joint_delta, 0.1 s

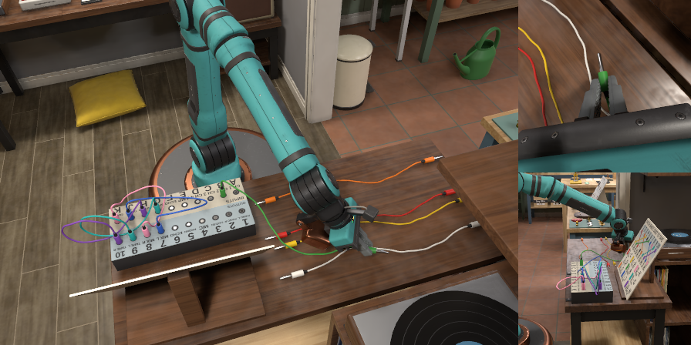R joints -33 4 112 37 45 110, 588 453 842, 10 56 -82, 99 -17 0, 13. Camera 1148 280 1726, -67 -7 -74, -5 100 -6

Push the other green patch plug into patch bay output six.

R512494439425626483487
